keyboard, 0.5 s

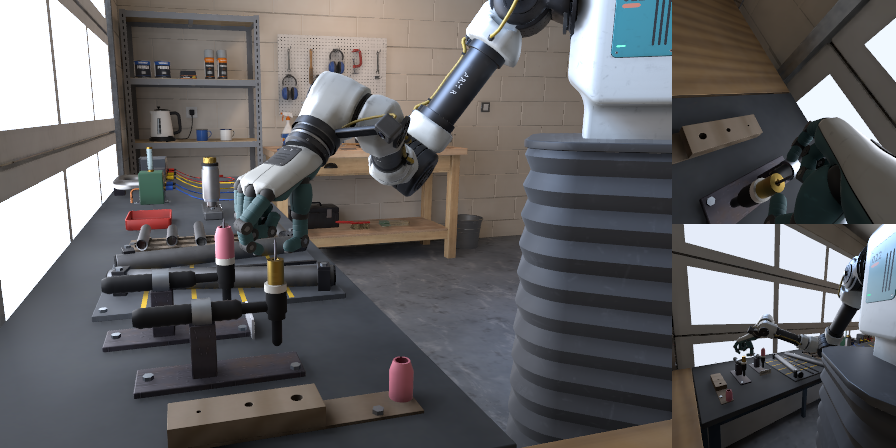R -77 173 634, -12 99 -6, -63 -13 -77, 22, tips 17 21 107, 16 73 108, 6 43 72, -10 42 63, -22 40 58. Base. Camera 320, 0 20 98, 100 0 0

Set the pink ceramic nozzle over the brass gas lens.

> d8 r29 s4 q2 middle 1 0 1 ring 0 -1 2
